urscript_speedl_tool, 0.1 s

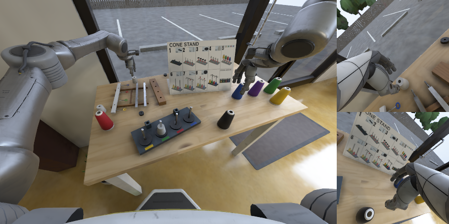R 294 273 393, 1 100 0, 16 0 99, 60, tips 12 12 134, 26 89 136, 7 89 135, -11 43 71. L -247 397 728, 0 100 0, 12 0 -99, 41, tips 14 -22 134, 26 -80 136, 7 -79 135, -11 -44 71. Base. Camera 476, 0 75 67, 100 0 0

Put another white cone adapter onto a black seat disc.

speedl(in_tool([0.000, 0.000, 0.000, 0.00, 0.00, 0.00]), a=5) # right
rq_move(106) # right
set_thumb([0.000, 0.000, 0.000]) # right
set_index([0.000, 0.000, 0.000]) # right
set_middle([0.000, 0.000, 0.000]) # right
set_ring([0.000, 0.000, 0.000]) # right
speedl(in_tool([0.003, 0.000, 0.011, 0.00, 0.00, 0.00]), a=5) # left
rq_move(153) # left
set_thumb([0.000, 0.000, 0.000]) # left
set_index([0.000, 0.000, 0.000]) # left
set_middle([0.000, 0.000, 0.000]) # left
set_ring([0.000, 0.000, 0.000]) # left
set_base([0.000, 0.000, 0.00])
